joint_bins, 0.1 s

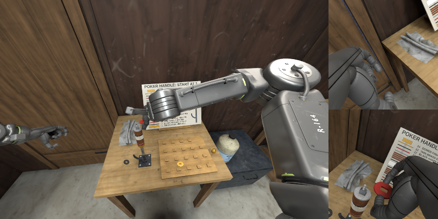R joints 113 33 -101 126 63 -70 115, 461 2 299, 6 35 -93, 99 -10 2, 12, tips 15 22 90, 15 56 91, 5 38 53, -9 35 48, -18 35 43. L joints 85 79 -90 93 111 -48 -3, 524 370 201, -9 -33 -94, -97 25 0, 25, tips 13 -13 91, 14 -65 92, 5 -36 62, -8 -33 56, -18 -33 50. Torso joints 719. Base. Camera 138 -16 621, 76 -16 -62, -21 -98 0

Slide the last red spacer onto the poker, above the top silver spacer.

128 126 128 127 128 128 129 0 128 128 128 128 128 128 128 128 128 128 128 128 128 128 128 128 128 128 128 128 128 128 81 128 128 128 128 128 128 128 128 128 128 128 128 128 128 128 128 128 128 128
